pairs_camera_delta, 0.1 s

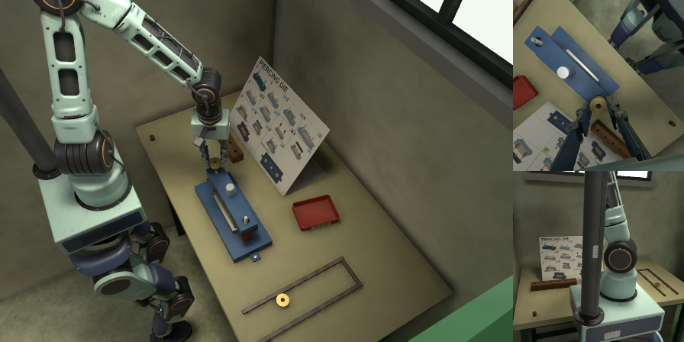R -122 -33 1160, -2 60 80, -100 -3 1, 33. Base. Camera 1099, 2 -60 -80

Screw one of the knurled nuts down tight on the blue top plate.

position x=+0 y=+0 z=+0 rotation rx=+0.1 ry=+0.1 rz=+0.1 grip=-33
